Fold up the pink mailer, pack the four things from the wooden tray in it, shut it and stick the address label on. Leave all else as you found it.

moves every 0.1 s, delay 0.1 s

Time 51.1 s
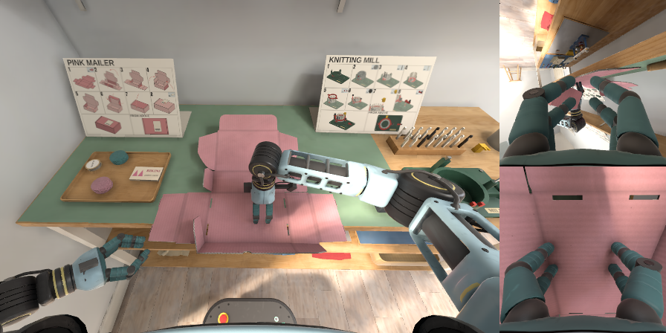C550 R509638322500600500501500400080t519452631i519548631m481548631r481452631e580579295 L428635287571541557445483582020t519518631i519482631m481482631r481518631e374544225 E500551

L493556502518489478500
R501509498i500499500 L495552508518489481500e514581563
L507534518513491488500e517560542
Rm500500499r500502500 L518514524506494493500
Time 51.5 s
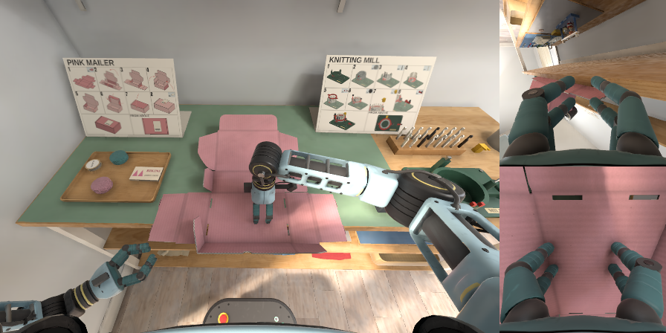C551 R509638322500600500501500400080t519452631i519548631m481549631r481453631e581579295 L427651290571511570432483571022t519519631i519481631m481481631r481519631e377570246 E500551

L517494522499497495500
Rm500499500r500501501 L509479514494499494500
Ri500499501 L505465507491500495500
L505456503490502499500
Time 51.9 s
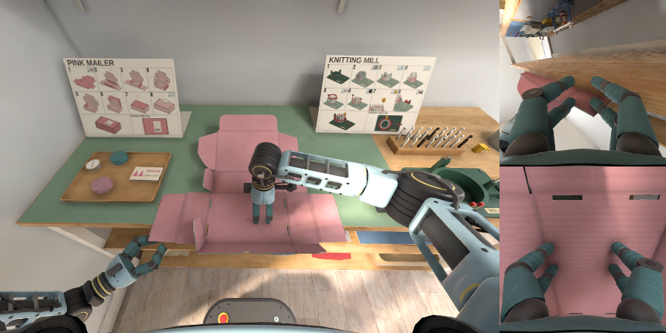C550 R509638322500600500501500400080t519452631i519548631m481548631r481453631e581579295 L431646296570510571429490570022t519519631i519481631m481481631r481519631e376567245 E500551

L509450503491507504500
L513449504492513509500
L519450507494523513500
Ri500500501 L523453510496531516500
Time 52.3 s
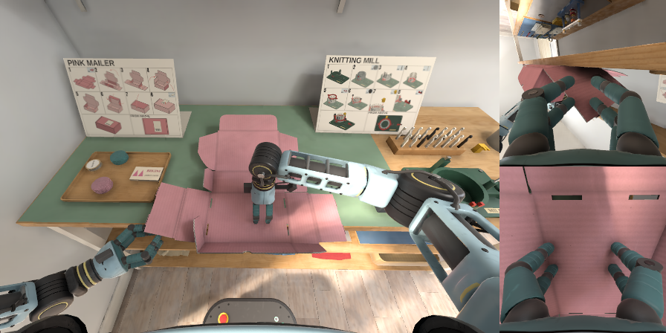C550 R509638322500600500501500400079t519452631i519547631m481548631r481452631e581579295 L435629297577522560440493580022t519519631i519481631m481480631r481519631e373551232 E500551

L527458512497537517500
L531464512498538517500m500502500
Ri500501501 L537470511498533516500m500503500
L544475509498527514500m500504500
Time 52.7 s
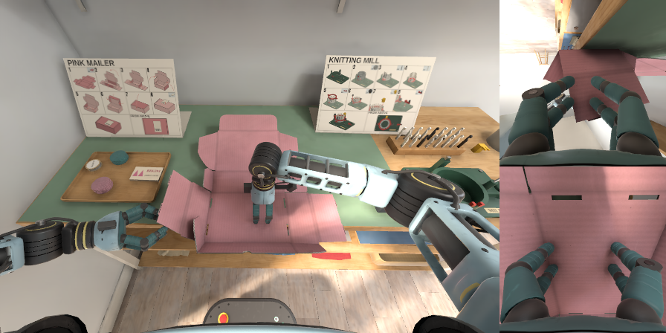C550 R509638322500600500501500400079t519452631i519547631m481548631r481452631e581579295 L446617300589539522481488597022t519519631i519481631m481479632r481519631e373547233 E500551

Rr500501501 L549481507497518513500
Rt500501500 L546485505496511512500m500504499
L517481505496504510500m500501499
Rr500501500 L484475506497501509500m500502499
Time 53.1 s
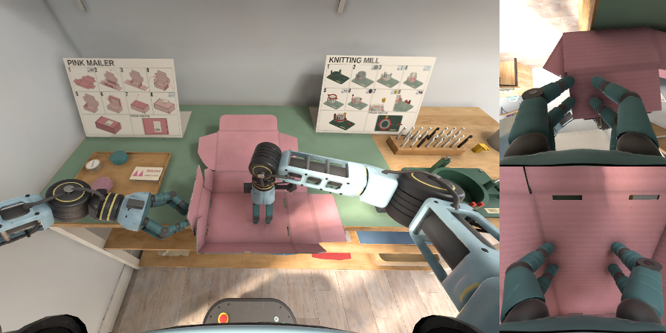C550 R509638322500600500501500400079t519453631i519548631m481548631r481453631e581579295 L459611301585553505499491600022t519519631i519481631m481480632r481519631e373552240 E500551

Rr500501500 L462473513498499508500
Rr500499500 L456475521497499508500
Ri500501501r500500501 L459478532496499507500m500504499
Ri500502500r500500501 L465481538496500507500m500502500
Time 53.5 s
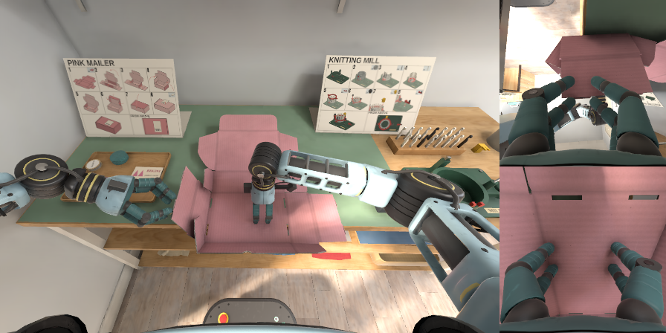C550 R509638322500600500501500400079t519453631i519547631m481548631r481452631e581579295 L446602308579561504499494600022t519519631i519481631m481482631r481519631e373548238 E500551

Rt500500499r500500501 L477487530m500499500
Rt500499500r500499500
Rt500499500r500499500 L497498505
Rr500499500
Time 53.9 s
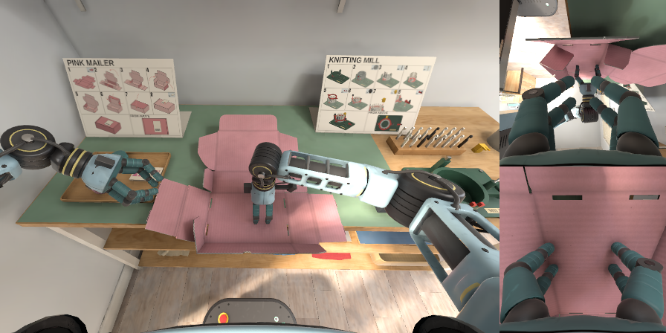C551 R509638322500600500501500400079t519452631i519548631m481548631r481452631e581579295 L440599315577564502500497600022t519519631i519481631m481481631r481519631e373551242 E500551

L500500500
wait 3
Ri500503501 L500500500
hold
Rr500499500
hold
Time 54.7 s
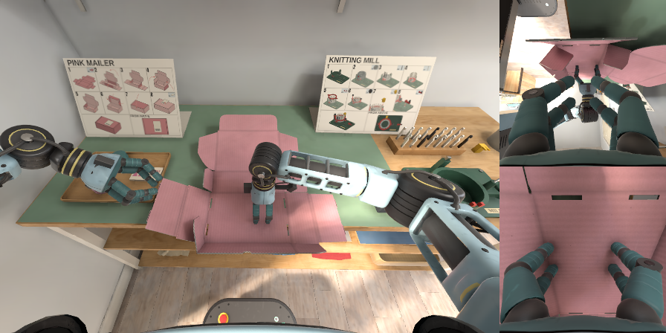C551 R509638322500600500501500400079t519452631i519547631m481548631r481452631e581579295 L439599315577564503500496600022t519519631i519481631m481481631r481519631e373551242 E500551

L501500500
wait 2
L524503500499500506500t500509500i500491500m500491500r500509500
Ri500504500 L547506500498500512500
Rm500500501 L563509500498500517500
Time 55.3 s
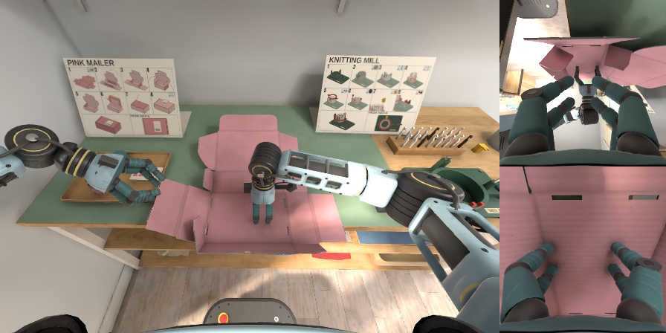C550 R509638322500600500501500400079t519452631i519547631m481548631r481452631e581579295 L446600315573568501500498600033t519525631i519476631m481476631r481524631e374554246 E500551

R502506498 L567512500498499520500e515526551
R503491498r500498501 L566516501499499524500e525526564
R506475498502498501500t500507500i500496500m500494500r500506500 L565520502500499527500e537525573
R512461501506492502500t500512500i500489500m500490500r500512500 L561526502501499529500e549521576
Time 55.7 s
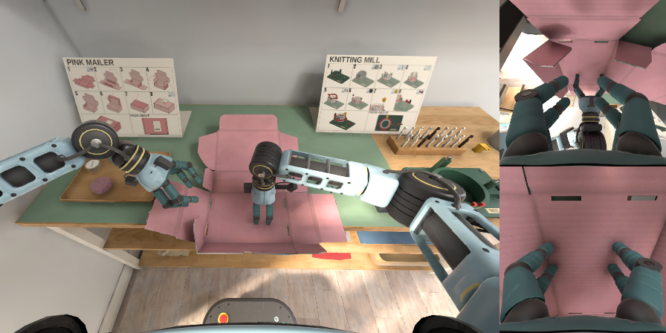C551 R510635321500600500501500400081t519453631i519550631m481547632r481452631e582578294 L468606315552585499501501600039t519528631i519472631m481472631r481528631e381563265 E500551

R520458502510483504500t500512500m500490499r500511500 L556532501501499531500
R529463503515473506500t500512500i500489500m500489500r500512500 L545542500501499532500
R535467506519466509500t500510500i500489500m500489500r500512500 L534551500501500531500
R539471507521462510500t500505500i500489500m500490500r500506500 L523559500501500526500
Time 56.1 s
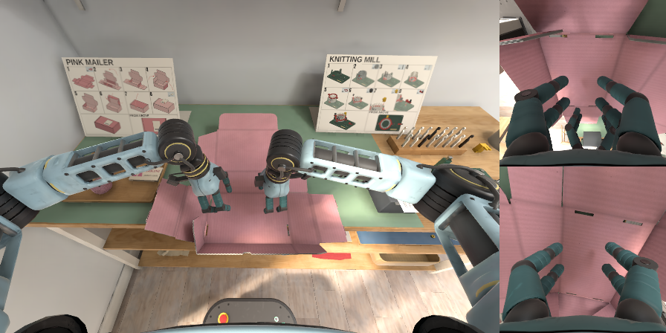C551 R518621323491598515527517405053t519468631i519537631m481535631r481466631e595571290 L483620316519598499500501600040t519528631i519472631m481472631r481528631e402569288 E500551

R540473508522461510500t500504500i500495500m500495500r500505500 L514560500501500520500
R539478511523461511500i500495500m500496500r500503500 L506547499501500512500
R538485515523461512500t500510498i500486497m500486497r500515497 L501531498501500506500
R537495520524462514500t500501500i500498500m500498500r500502500 L499518498
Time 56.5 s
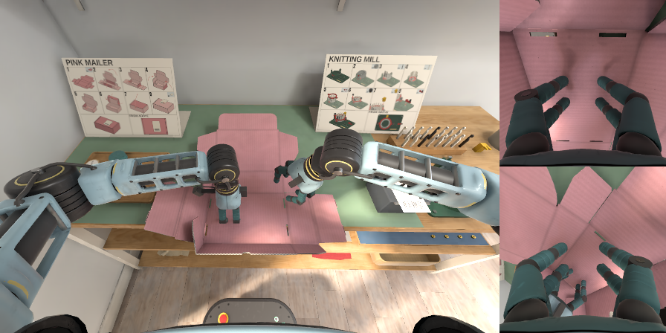C551 R531613327467589530562545435039t519473631i519528631m481527631r481472631e615565272 L486637316501600500500500600040t519528631i519472631m481472631r481528631e413574293 E500551

R536504525525463516500 L498512498
R536512530525465517500i500504501
R536516535524467518500m500503500 L498510499
R537519538524468518500i500501500 Li500499501m500499501
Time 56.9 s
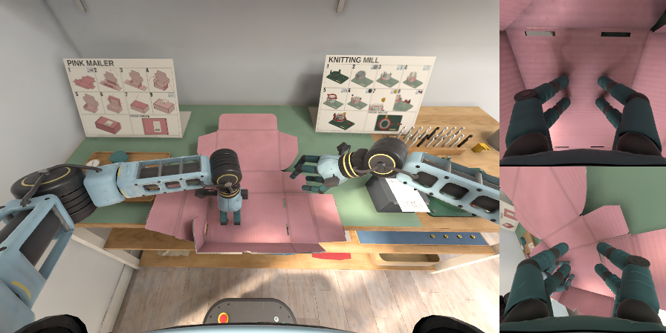C550 R542616337437571531569570481039t519472631i519528631m481527631r481472631e622564260 L486638317500600501500499600039t519528631i519473630m481473630r481528631e414575294 E500551

R536520539524468519500
R529521535523471518500 Li500499501m500499501
R519522529520476516500
R505526521514484510500 Lm500499501
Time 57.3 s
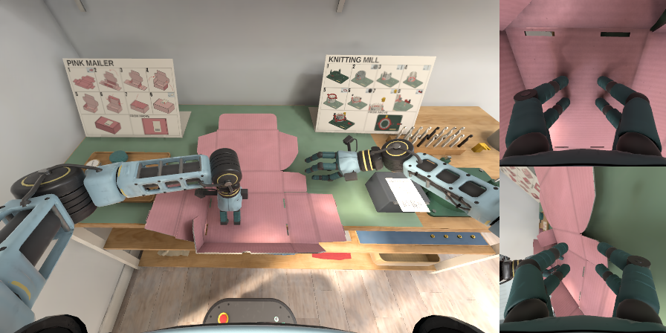C550 R553623349415549520552582523040t519472631i519528631m481528631r481472631e615575266 L486637317500600501500499600039t519528631i519472630m481472631r481528631e414575294 E500551

R494530515507492505500 Li500499501
R490524509 Li500499502
R492514504501499500500 Lm500498502
hold
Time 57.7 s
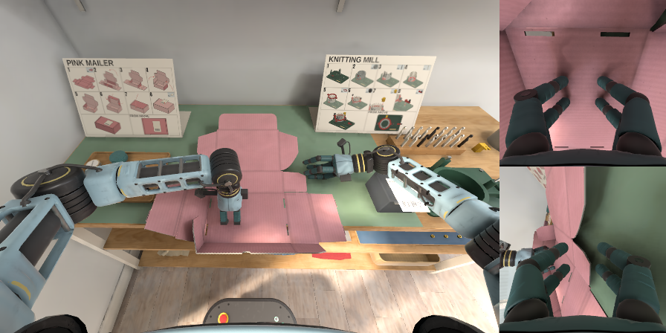C551 R551630353411543516546583532040t519472631i519528631m481528631r481472631e608582272 L487637317500600500500500600039t519528631i519472631m481472631r481528631e414575294 E500551

Lt500501501r500501501
hold
Li500498501
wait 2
R499500501 Lr500501500
R498500502 Lm500497501
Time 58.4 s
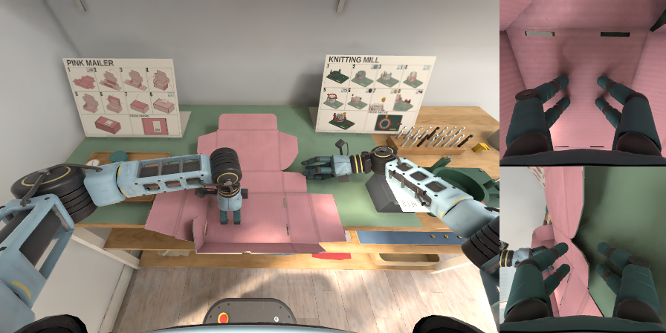C550 R551631353411543516546583532040t519472631i519528631m481528631r481472631e608582272 L487637317500600500500500600039t519528631i519472631m481473631r481528631e414575294 E500551

Lt500501500
hold
hold
R487499499501500500500
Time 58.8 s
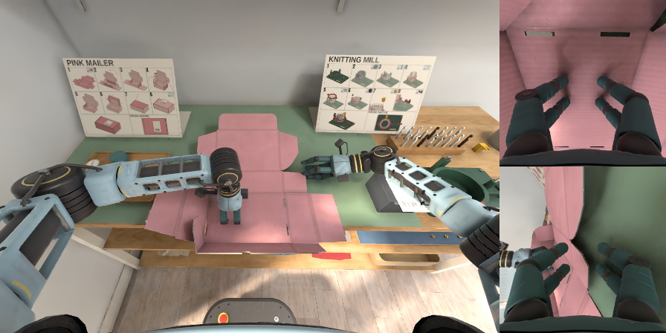C551 R550631353411543516546583532040t519472631i519528631m481528631r481472631e608582273 L487637317500600500500500600039t519528631i519472631m481472631r481528631e414575294 E500551

R477497497503501500500 Li500497501
R476490494506501498500
R483482490508502497500e516488486
R487474484510503494500 Lm500497501
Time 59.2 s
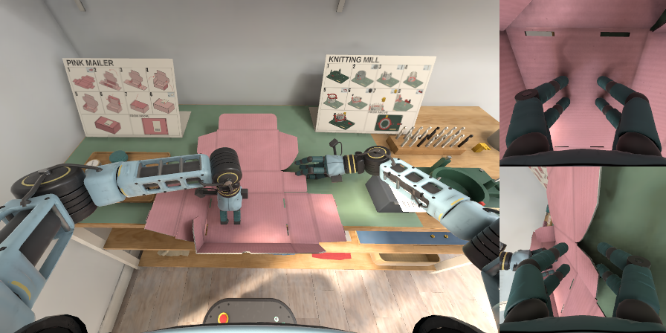C551 R544628352412544520548580536040t519472631i519528631m481528631r481472631e610581270 L487637317500600500500500600039t519528631i519472631m481472631r481528631e414575294 E500551

R486469480510504492500
R480469481505504491500
R474473487499504491500 Lt500502501
R469480494493505490500 Lm500496501
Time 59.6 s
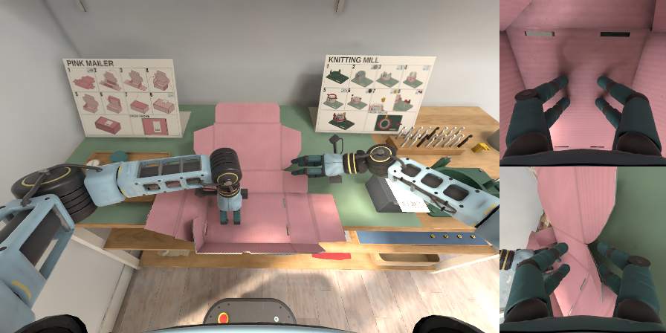C550 R538619346419551528558571539040t519472631i519528631m481530631r481472631e617573265 L486638317500600500500500600039t519528631i519472631m481472631r481528631e414575294 E500551

R465487500491505489500m500497500 Lr500502501
R463494505490505489500
R462500509489505489500m500496500 Lt500502500
R463507511490505488500 Lr500502500
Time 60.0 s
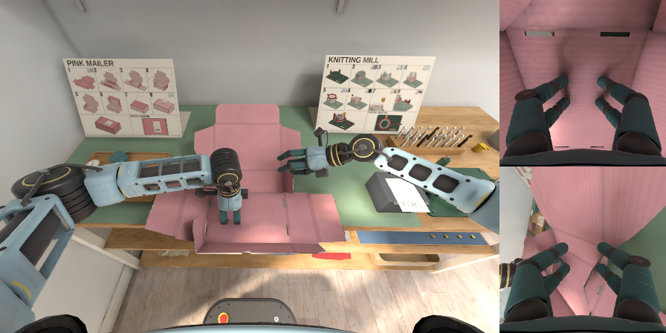C550 R526616347428564525569567527040t519472631i519528631m481529631r481472631e613570274 L486637317500600500500500600039t519528631i519472631m481472631r481528631e414575294 E500551

R466513512490505488500
R470518512492505488500
R474521511493504488500
R480522510495503489500
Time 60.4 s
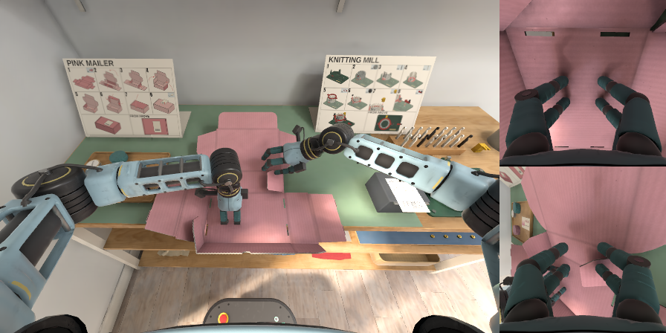C551 R516622351439576521579559517040t519472631i519528631m481527631r481472631e603570285 L487638317500600500500500600040t519528631i519472631m481472631r481528631e414575294 E500551

R486521508496503491500
R491516505498502494500 Lm500495501
R496508500t500505500i500494500m500494500r500505500
R506487488 Lt500502501i500496501r500502501
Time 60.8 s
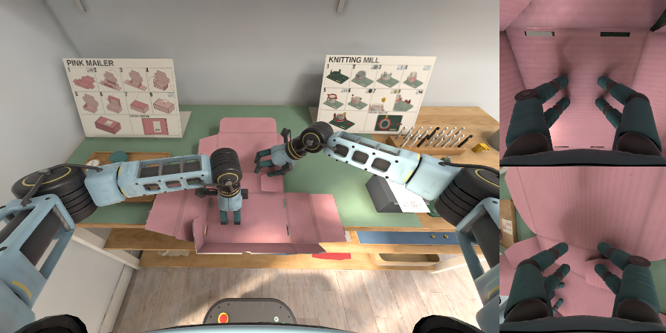C551 R512627353446582520584552513039t519473631i519528631m481525631r481472631e597571290 L487638317500600500500500600040t519528631i519472631m481472631r481528631e414575294 E500551

R517467474t500505500r500505500
R527459461501499504500t500505500i500494500m500495500r500505500
R535463453501498507500t500505500i500494500m500495500r500505500 Lr500503501
R541476449499497511500t500505500m500495500r500505500
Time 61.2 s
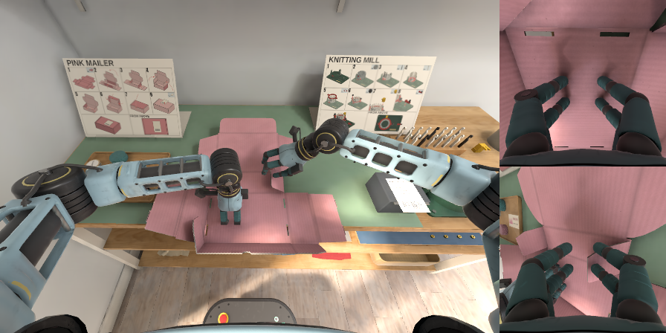C551 R520616342443580521582555514024t519480631i519520631m481519631r481479631e609566281 L487638317500600500500500600040t519528631i519472631m481472631r481528631e414575294 E500551

R545488449496497512500t500505500i500494500m500495500r500505500
R548502450492497512500t500505500i500494500m500495500r500505500
R550514452489497512500t500505500i500494500m500495500r500505500
R552522453487498511500t500505500i500494500m500495500r500505500
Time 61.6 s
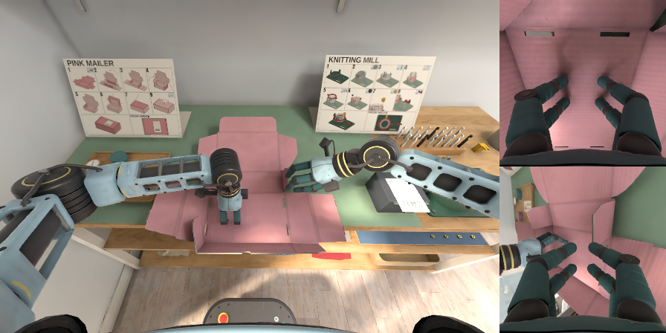C550 R536615324433572515574566512012t519486631i519514631m481513631r481484631e623561260 L487638317500600500500500600040t519528631i519472631m481472631r481528631e414575294 E500551

R551525454486498510500t500504500i500496500r500505500
R547525451487498509500t500503499i500495498m500496498r500505498
R540524447488498508500t500508497i500488495m500488495r500512495
R529522440492499505500t500501500i500500499m500500501r500502500
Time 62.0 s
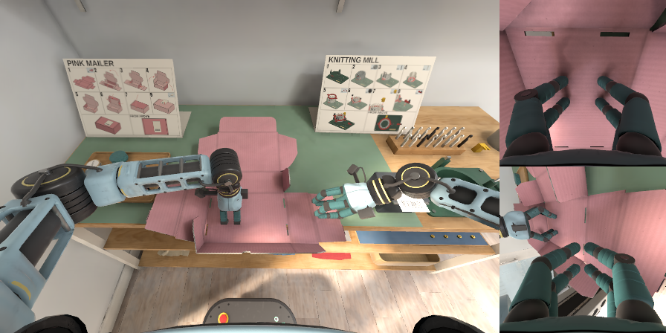C550 R552623307425566503566575503001t519491630i519508630m481508630r481491630e627556245 L486638317500600500500500600040t519528631i519472631m481472631r481528631e414575294 E500551

R518520436i500503501m500502501 Lm500495501
R507518437i500504502m500504502e501478466 Lr500504500
R498518442
R483519459
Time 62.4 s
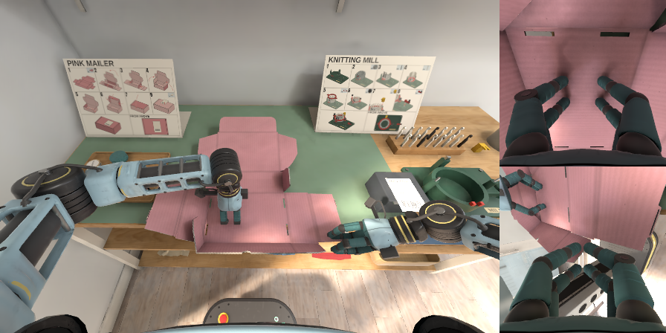C550 R556630286423564501564577501003t519490631i519510631m481509631r481490631e628548233 L486637317500600500500500600040t519528631i519472631m481472631r481529631e414575294 E500551

R470521475
R459522490499499500500
R455521498t500496502 Lr500500501
R462515501t500491504
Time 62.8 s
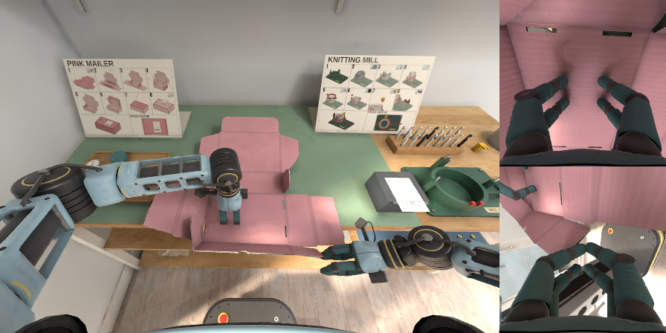C550 R546637280423564500564577500000t518499627i519511632m481510631r481490631e627552238 L486637318499600501500499600042t519530631i519472631m481471631r481531631e413575295 E500551

Rt500488505 Lt499499500i500499501m500498501r500499500
R490503502500500500500t500492503r500498501 Lt500495499i500506499m500506499r500493499
Rt500495502r500498501 Lt500491498i500513498m500513498r500488498
Rr500498501 Lt500489497i500515496m500516496r500485496
